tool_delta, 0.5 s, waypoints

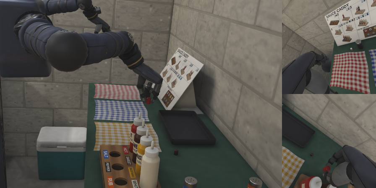R 59 371 1019, 0 100 0, 100 0 10, 3, tips 16 35 124, 16 60 125, 7 46 62, -10 43 56, -22 42 51. L -182 303 1679, 0 100 0, -77 0 -64, 96, tips 15 12 123, 21 -106 124, 4 -106 125, -13 -107 122, -28 -104 102. Base. Camera 605, 3 33 94, 100 -9 0

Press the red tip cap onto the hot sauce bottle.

R488473520500500500497t502513496i501488495m500500500r500500500l500500500 L500500500500500500500 B500500500
